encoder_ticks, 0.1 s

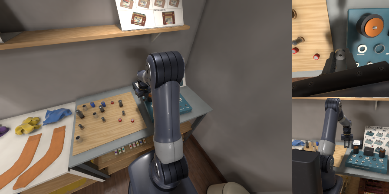R joints 7 34 87 0 59 -19, 511 -57 992, 0 1 -100, 20 -98 -1, 25. Torso joints 540. Base. Camera 16 123 1567, 65 -26 -72, -37 -93 0
2133,2436,3034,2053,2720,1828,25,540,0,0,2048

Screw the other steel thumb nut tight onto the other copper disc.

2181,2471,2934,2047,2786,1795,15,540,0,0,2048
